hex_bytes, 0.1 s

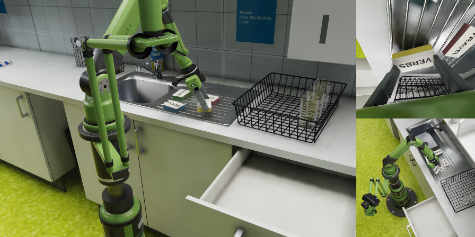R 83 531 1167, 41 91 0, 9 -3 100, 82. Camera 1408, -3 45 89, 100 6 0

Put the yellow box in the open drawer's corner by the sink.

7C76F77E77B3859841452
